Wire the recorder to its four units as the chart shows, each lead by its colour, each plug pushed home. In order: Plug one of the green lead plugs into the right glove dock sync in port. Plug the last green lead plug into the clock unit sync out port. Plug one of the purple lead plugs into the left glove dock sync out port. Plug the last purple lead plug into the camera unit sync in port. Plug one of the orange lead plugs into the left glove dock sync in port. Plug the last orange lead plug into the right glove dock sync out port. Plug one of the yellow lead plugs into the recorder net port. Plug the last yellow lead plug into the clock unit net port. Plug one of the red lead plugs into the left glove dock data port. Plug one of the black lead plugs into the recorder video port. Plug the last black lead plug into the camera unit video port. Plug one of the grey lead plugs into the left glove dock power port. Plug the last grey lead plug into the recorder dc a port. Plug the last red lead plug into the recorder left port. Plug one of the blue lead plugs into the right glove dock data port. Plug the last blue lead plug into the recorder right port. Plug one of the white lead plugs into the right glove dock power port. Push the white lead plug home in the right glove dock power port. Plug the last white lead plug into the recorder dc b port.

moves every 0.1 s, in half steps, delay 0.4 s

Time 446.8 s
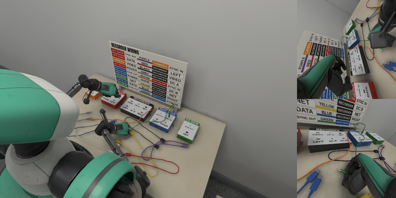C545 R452722412489593534595499531000t518535606i519555608m506544568r491540561l479540555e480677316 L438682443505588547400500509010t517471607i518435608m506456574r490460566l479461560e351669378

hold
R500494500
R500462500
R502426500
R502404500
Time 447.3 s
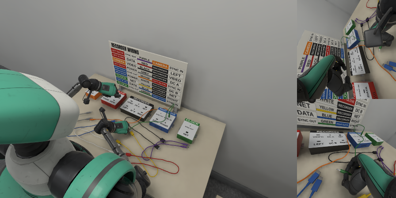C545 R452720412489593534595499531000t518535606i519555608m506544566r490541559l479541553e480677316 L438682443505588547400500509010t517471607i518435608m506456574r490460566l479461560e351669378

R500410500t500504498i501496497e509488520
R498442500t500505498i501495497m500501499r500501499l500500499
R500478502m500501498r500501498l500501499
Rt501506497i501494497m500501498
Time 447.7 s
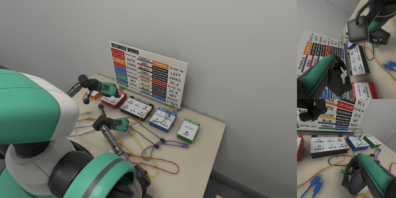C545 R452711412489593534595499531000t518535606i519555608m506544566r490541559l479541553e480676316 L438682443505588547400500509010t517471607i518435608m506456574r490460566l479461560e351669378

Rt501504498i501496498r500501498l500501499
Rt501503498i501497498r500501500
Rm500500501r500500501l500499501
Rt500503499 B500497500
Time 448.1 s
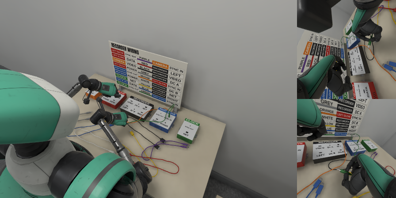C545 R452701412489593534595499531000t517535606i519555608m506545564r490542557l478542552e482674319 L438682443505588547400500509010t517471607i518435608m506456574r490460566l479461560e351669378

B500488500
R502498498 B500474501
B499461501
B499452501
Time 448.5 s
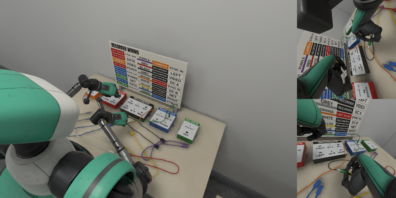C545 R452701412490593534595499531000t518535606i519555608m506545565r490542558l478541552e482674319 L438682443505588547400500509010t517471607i518435608m506456574r490460566l479461560e352669378

B499447501
B500447502
B499451502
B499461501
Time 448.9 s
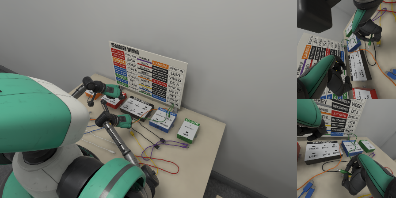C545 R464701405490593534595499531000t517535606i519555608m506545565r490542558l478541553e494674312 L450682436505588547400500509010t517471607i518435608m506456574r490460566l479461560e364669370

B500473500
B500487500
hold
hold
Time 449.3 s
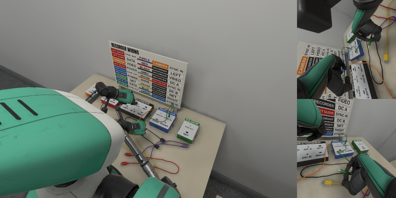C545 R480701395489593534595500532000t517535606i519555608m506545565r490542558l478541553e508674304 L466682426504588547400500509010t517471607i518435608m506456574r490460566l479461560e377669362

hold
hold
hold
R526476507486478493500t501505498i500496498
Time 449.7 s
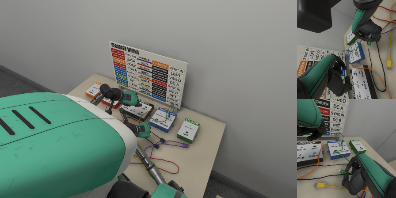C545 R484701393489593534595500532000t517535606i519555608m506545565r490542558l478541553e514674301 L469682424504588547400500509010t517471607i518435608m506456574r490460566l479461560e383669358

R545458516473458487500m500500499r500500499l501501499
R561458521467446481500t501506497i500495497
R561476521467446479500i501495498m500500498r500501498l500501499
R561488519471446475500l500500499
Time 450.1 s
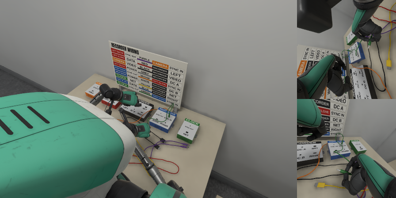C545 R485700393489595531593499536000t517535606i519555608m506545565r490542558l478541553e515674301 L470682424504588547400500509010t517471607i518435608m506456574r490460566l479461560e383669358

R561490519473446473500i501495497
R559492519475446471500t501507497i501493496e551458518
R559492521479446469500t501508496
R559496519483446465500t501509495i502492495
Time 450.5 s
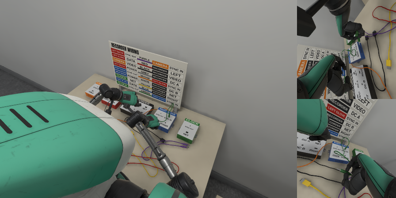C545 R498694396497600505573499568000t518536606i519555608m507545563r490543557l478542551e526667307 L469682424504588547400500509010t517471607i518435608m506456574r490460566l479461560e383669358

R559496519486446463500t501510495i502491495
R559496519490446464500t501511494i502490494
R557496519494446464500
R557496517498446462500i501489493
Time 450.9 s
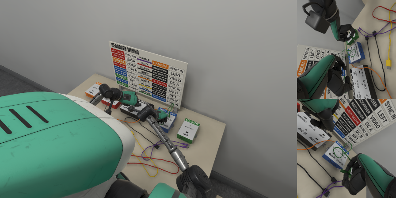C545 R511692399520598491542499591000t518536606i519555608m507545563r490543556l478542551e536659310 L469682424504588547400500509010t517471607i518435608m506456574r490460566l479461560e383669358

R557498517500446460500 L508500500504502500500
R557498517504446462500 L546502504524506497500
R557498517508446462500e554474464 L588504508546512496500
R559498517512446464500 L614504509560518493500
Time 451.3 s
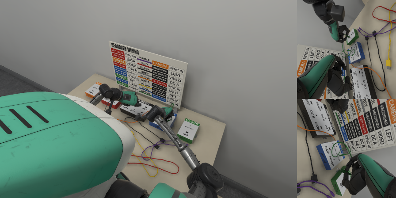C545 R524691403548588498505499600000t518536606i520554608m507545563r490543556l478542551e544653308 L469682424504588547400500509010t517471607i518435608m506456574r490460566l479461560e383669358

R561500515516446465500 L620504509564518491500
R559500515519446467500 L620508509565518489500
R559500517523446469500 L618510509565520487500
R559500517525446471500 L618516509565520483500
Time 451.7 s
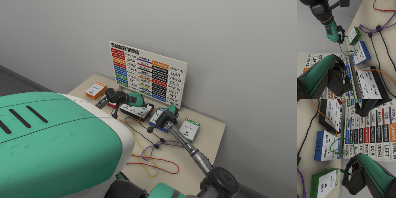C545 R537690408567571523467500595000t518536606i520554608m507545563r490543556l478542551e554648301 L484682426511573568401500516010t517471607i518435608m506456574r490460566l479461560e389672357

R559504517527446473500 L614526509561518483500
R559512517531446477500 L598548506551516484500
R557520515531450479500 L572562503539514488500
R538520506519468487500 L538548500522508493500
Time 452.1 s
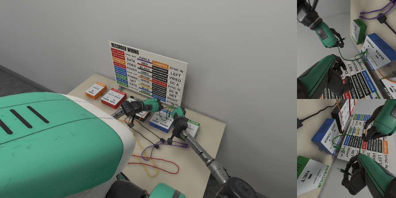C545 R549689412566549557435500576000t518536606i520554608m507545563r490543556l478542551e562645290 L509683429527536590404500528010t517471607i518435608m506456574r490460566l479461560e401676354

R514510501t501510495i501491494 L514520499
R498498502502496500500t501508496i501492495
Rt500505498i499495497r500500499
hold
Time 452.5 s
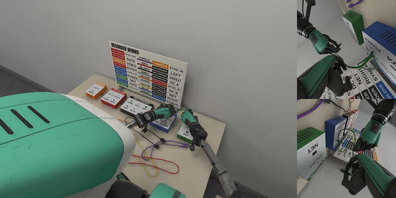C545 R559691416549528583414500551000t518536606i520554608m507545563r490543556l478542551e561652284 L524692430536508593407499536010t517471607i518435608m506456574r490460566l479461560e413677351

hold
L500500500
hold
hold
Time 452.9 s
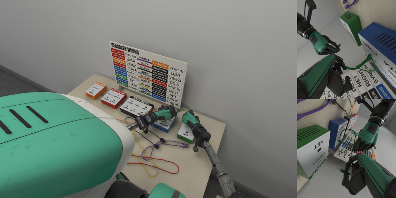C545 R559691416547528584413500549000t517536606i520554608m507545563r490543556l478542551e560652284 L524692430537507593407499537010t517471607i518435608m506456574r490460566l479461560e413677351

hold
hold
hold
R502524498504502500500
